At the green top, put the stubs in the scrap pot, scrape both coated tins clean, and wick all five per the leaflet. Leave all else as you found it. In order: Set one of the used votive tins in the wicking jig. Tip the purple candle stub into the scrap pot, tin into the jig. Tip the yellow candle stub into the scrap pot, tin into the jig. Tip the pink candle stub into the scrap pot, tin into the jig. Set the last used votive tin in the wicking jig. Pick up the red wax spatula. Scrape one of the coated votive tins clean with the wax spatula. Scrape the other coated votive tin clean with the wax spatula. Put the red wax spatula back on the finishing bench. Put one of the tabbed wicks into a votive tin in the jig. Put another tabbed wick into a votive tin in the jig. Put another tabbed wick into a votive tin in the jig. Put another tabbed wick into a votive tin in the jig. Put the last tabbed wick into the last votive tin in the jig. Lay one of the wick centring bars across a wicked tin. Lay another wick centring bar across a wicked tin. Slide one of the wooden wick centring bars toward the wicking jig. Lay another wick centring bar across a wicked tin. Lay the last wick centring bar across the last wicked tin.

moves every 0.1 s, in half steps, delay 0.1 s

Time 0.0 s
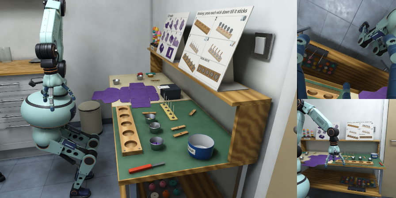C522 R384595479501600500485500599142t500418647i571541647m429541647e374480548

hold
R503500501
R513502498498500497500
R531504496494500495500
R550506495492498491500
R570508496489498488500
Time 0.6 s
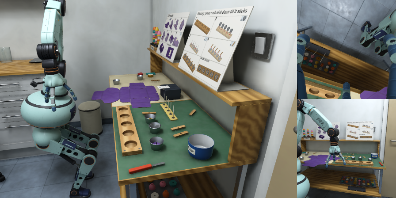C522 R388595478503600498486503599142t500418647i571541647m429541647e374480548

R590508497488498482500
R608508502485500479500
R621506507483502475500
R632504516484502472500
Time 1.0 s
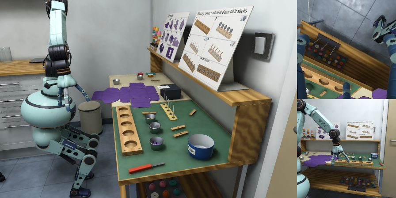C522 R407597477514598489485513598142t500418647i571541647m429541647e377481549

R639500526482504471500
R644496540483506468500
R640492552486508466500
R631490563489512466500
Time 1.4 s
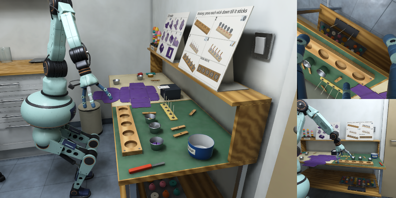C522 R437597482532591476492528596142t500418647i571541647m429541647e380482551

R621488575491514470500
R609484585492516471500
R594482595494518473500
R578478607496516476500
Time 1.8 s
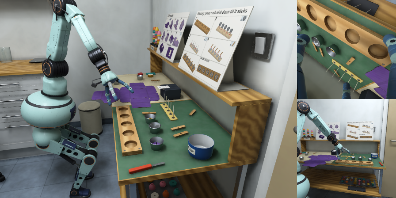C522 R463596497548580465509535593142t500418647i571541647m429541647e384483555

R562474612499510481500
R545472619501504487500
R529474623503498493500
R513478625504496499500
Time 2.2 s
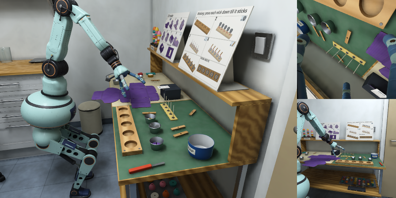C522 R477591521555572459522535591142t500418647i571541647m429541647e384483561

R499484619508494504500
R489488612509492506500
R483492599508494509500
R478496585507494510500
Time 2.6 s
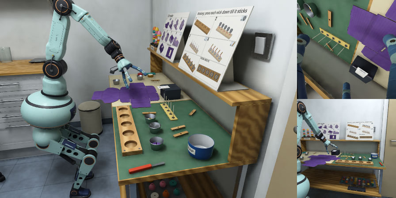C522 R478587547556575464519531593142t500418647i571541647m429541647e379481565

R478498571507494510500
R480500555507494510500
R485502539506496505500
R490502521504498502500
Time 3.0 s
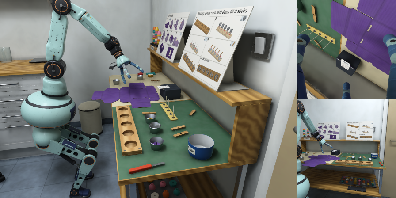C522 R473586564551580469513528595142t500418647i571541647m429541647e376480565

R496500508
hold
hold
hold
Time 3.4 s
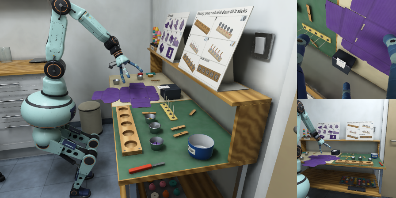C522 R472586566551581471512527596142t500418647i571541647m429541647e376480565

R501504516502500503500t500512500i490494500m510494500
R503508539503500508500
R507514570505500511500t500511500i490495500m509495500
R508520594507500514500t500507499i491495499m509495499
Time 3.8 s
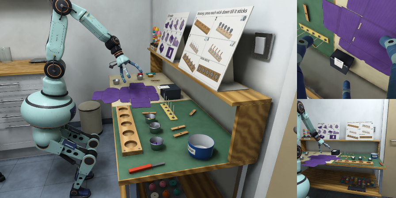C522 R472587570549583472511526596129t500427647i563536647m437536647e377481566

R510522610509498516500t500506500i491495500m509495500
R510522614511498517500t500505500i491494500m509495500
R509524615511500517500t500506500i490494500m510494500
R509524613511500517500t500507500i492495500m509495500
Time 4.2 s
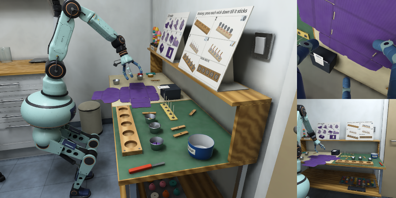C522 R474592593539589477509521597109t500435647i553531647m447531647e388485573

R509524613511500517500t500508500i496498500m504498500
R509524613511500517500t500508500i497499500m503498500
R509524613511498517500t500499500i496498500m504498500
R509522613511498517500t500507500i484491498m516491498
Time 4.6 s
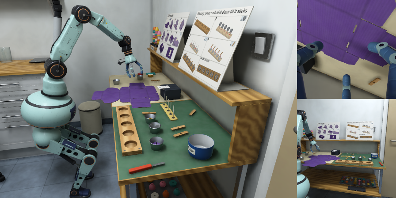C522 R475597618527595484507515599092t500444647i546527647m454527647e398493584

R510522614511500517500t500502500i500499500m501500500
R511524611511500517500t500504500m497502500
R511524611511500517500
R510524614511498517500
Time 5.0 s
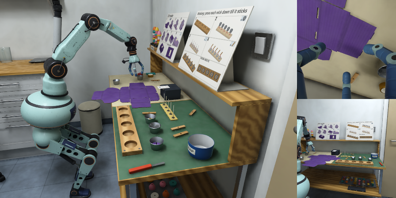C522 R477602643515598491505509599081t500448647i541523647m460524647e407504597

R511524611511500517500i501501500
R510522603510500515500m499500500
R507518578508500512500
R504512553506500505500
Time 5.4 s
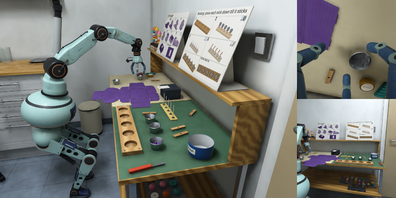C522 R478607667502600497504502600087t500448647i544525647m456526647e415523611

R503506525504500502500
hold
R502500499
hold
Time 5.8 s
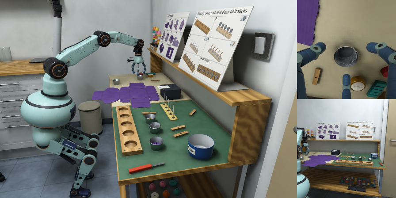C522 R479609674499600500504500600087t500448647i544525647m456526647e417531615

hold
hold
R506506501
R509512503
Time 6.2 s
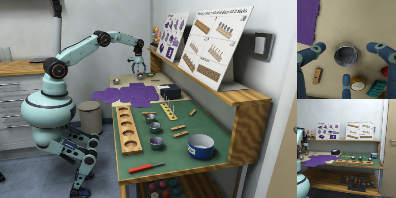C522 R479609674499600500504500600087t500448647i544525647m456526647e417531615

R511518505
R512520507
R506530505
R502532503
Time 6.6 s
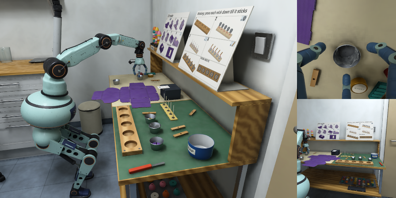C522 R481613675499600500504500600087t500448647i544525647m456526647e419536616

R500522500
hold
R500500500
hold
R500500500t500506500i495497500m505497500
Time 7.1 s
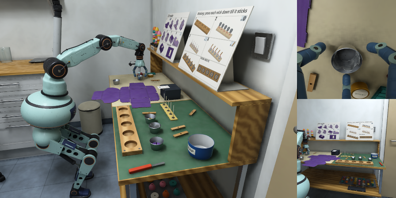C522 R481617675499600500504500600087t500448647i544525647m456526647e419537617

Rt500512500i490494500m510494500
Rt500512500i490494500m510494500
Rt500512500i489494500m510494500
Rt500513500i489494500m511494500
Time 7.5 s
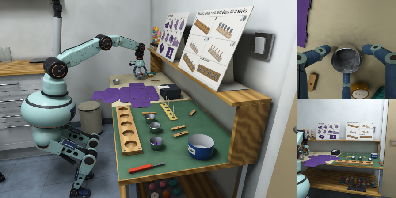C522 R481617675499600500504500600066t500459647i536520647m464521647e419537617

Rt500513500i489494500m511494500
Rt500513500i489494500m511494500
Rt500502499i497498499m503498499
Rt500505497i493495497m507496497
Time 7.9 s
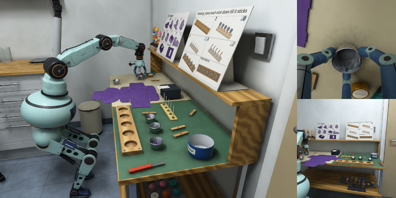C522 R481616675499600500504500600049t500469648i529517648m471517648e419537617

Rt500508496i488493495m511493495
Rt500510496i487493495m512493495
Ri488493495
hold
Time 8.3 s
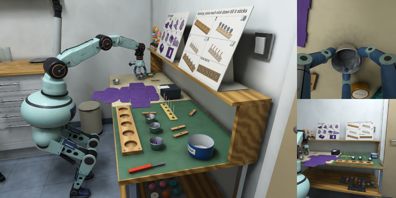C522 R481617675499600500504500600048t500469647i528516647m471516647e419537617

hold
R501490497
R500480493
R497468471
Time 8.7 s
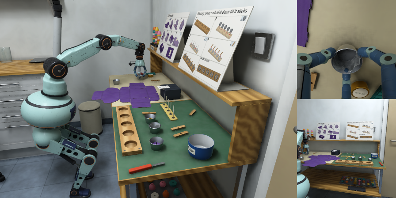C522 R481615675499600500504500600048t500469646i528516646m471516646e419537617

R495462443
R495460414
R495466397
R493468391
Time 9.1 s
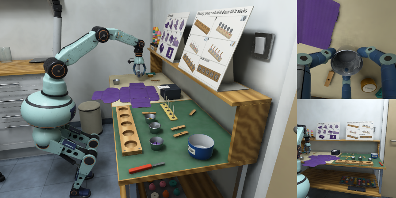C522 R480608660500600501504499600047t500470646i527516646m472516646e417523608

R492468389
R491474387
R493482386
R491490385
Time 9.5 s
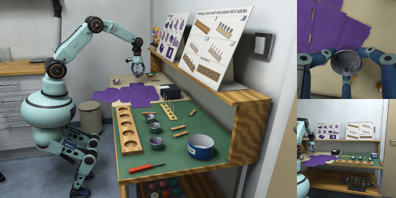C522 R479602636500600501504499600047t500470646i527516646m472516646e412507593

R491496385
R492500382
R493500384
R493500384
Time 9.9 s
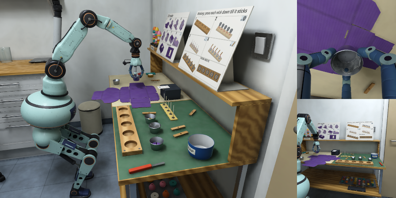C522 R477601610500600501504499600047t500470646i527516646m472516646e407498581

R493500384
R492500382
R493500384
R491500385
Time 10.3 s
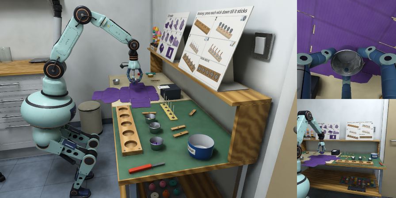C522 R475601585500600501504499600047t500470646i527516646m472516646e403493571

R493500384
R492500382
R491500385
R492500382
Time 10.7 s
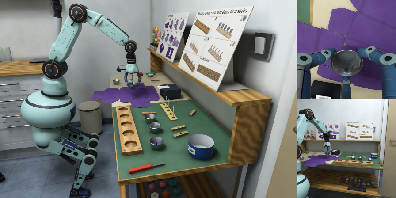C522 R473601559499600501504499600047t500470646i527516646m472516646e401491563

R494500385
R494500385
R494502385
R493510384
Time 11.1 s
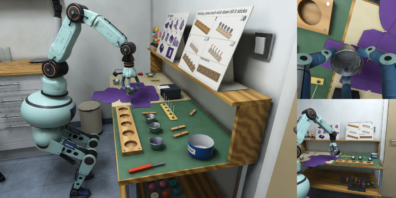C522 R471601534499600501504499600047t500470646i527516646m472516646e401491556

R493516384
R493522386
R493526386499500498500
R492528389
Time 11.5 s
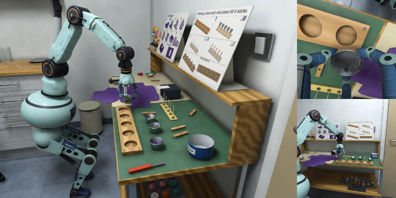C522 R470605509499600501504499600047t500470646i527516646m472516646e405495546

R493526398
R496520420
R497514449
R497506475
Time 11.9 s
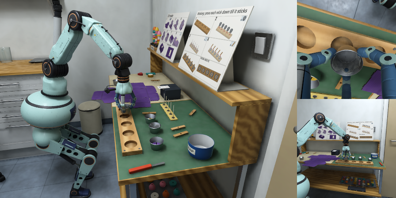C522 R468610489500600501504499600047t500470646i527516646m472516646e409501535

hold
hold
R501500502
hold
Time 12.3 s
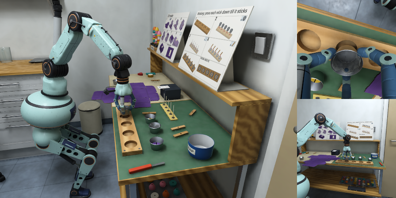C522 R468610487500600500504500600047t500470646i527516646m472516646e410503533

hold
R499506498
R501512497
R501520497
R499526498
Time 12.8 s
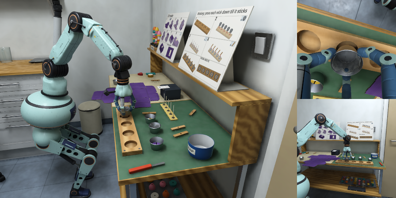C522 R468612487500600500504500600047t500470646i527516646m472516646e410503533

R500524500
R500516500
hold
hold
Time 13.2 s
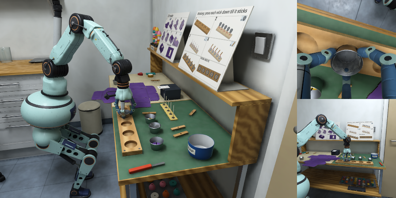C522 R468616487500600500504500600047t500470646i527516646m472516646e412505532

hold
R500498500t500504499i495497499m506497499
R500496500t500501500i499500500m501500500
R500494500t500498500i502501500m498501500
R500492500t500496500i503502500m496502500
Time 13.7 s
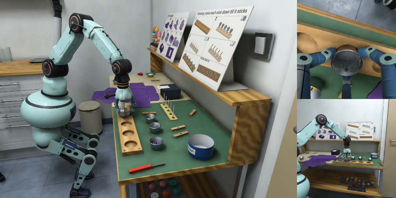C522 R468616487500600500504500600048t500469647i528516647m471517647e412505532

R500486500t500489500i508505500m492505500
R502476499t500490500i508504500m492505500
R502460499t500493500i506503500m495503500
R500450500
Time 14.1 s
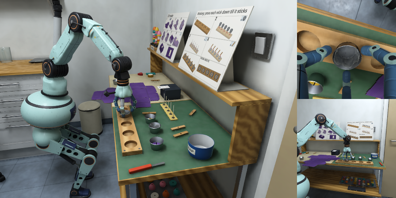C522 R468611487500600500504500600066t500459646i535520646m464521647e410504533

R500454500
R500466500
R500482500
hold
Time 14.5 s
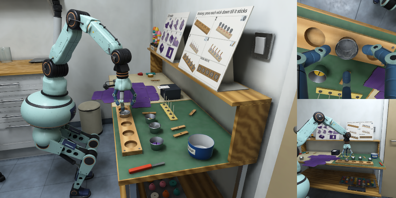C522 R468603487500600500504500600068t500458646i536521646m463521647e408500534

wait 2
B500499500
B501496501
B501492501
B502487502
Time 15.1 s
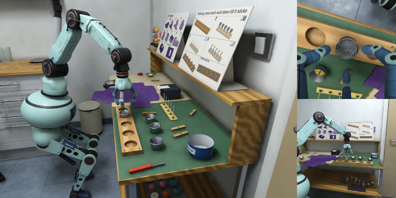C522 R468602486500600500504500600068t500458646i536521646m463521647e408500534

B503482503
B504478503
B504475503
B505472504
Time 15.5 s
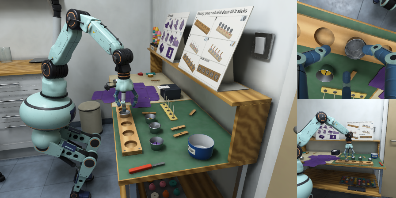C522 R471602480500600500503500600068t500458646i536521646m463521647e410500527

B505469505
B506467505
B506465505
B506464506
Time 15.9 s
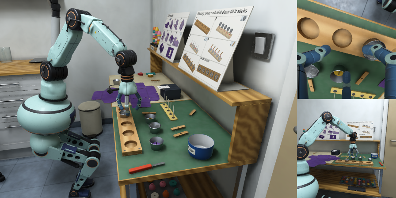C522 R476602469500600500502500600068t500458646i536521646m463521647e415500515

B506462506
B506462506
B506463505
B506464505
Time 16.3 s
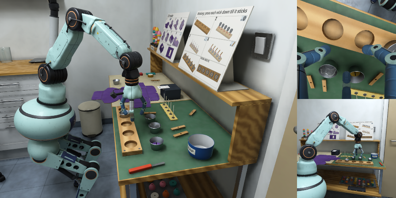C522 R483603455500600500500500600068t500458646i536521646m463521647e420500501

B506464505
B506466505
B506468505
B505472505
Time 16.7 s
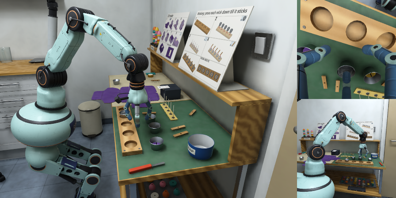C522 R489603442500600500499500600068t500458646i536521646m463521647e426500486

B504475504
B503479503
B503482503
B503486502
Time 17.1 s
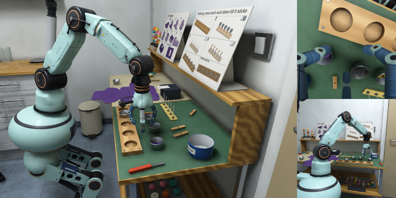C522 R494603433500600500497500600068t500458646i536521646m463521647e430500476

B502491501
B501495501
hold
hold
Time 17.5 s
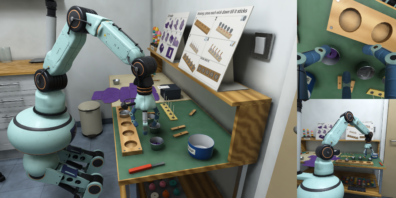C522 R496603429500600500497500600068t500458646i536521646m463521647e432500472

hold
R510504493504496499500t500491500i508505500m492504500
R524512486510490500500
R541520475517482503500t500492500m493504500
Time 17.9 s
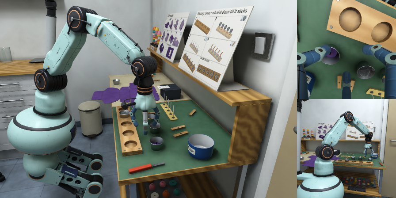C522 R497603429500600501496499600071t500456647i538522647m462522647e433501472

R552524469521478503500
R546522471518480502500
R530516480513486501500
R514508493
